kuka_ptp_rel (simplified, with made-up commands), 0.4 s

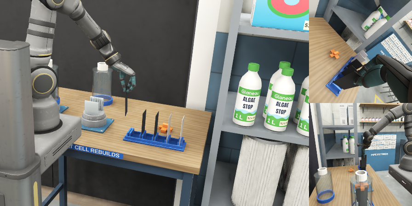R joints 39 3 22 127 -53 50 108, 367 -202 203, 0 -3 -100, 0 -100 3, 0, tips 12 33 105, 17 42 105, 3 45 105. Torso joints 583. Base. Camera -861 -577 657, 91 19 -37, 24 -97 8

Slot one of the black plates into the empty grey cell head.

PTP_REL {A1 -9.81, A2 2.59, A3 7.34, A4 -6.98, A5 3.08, A6 14.86, A7 8.78}
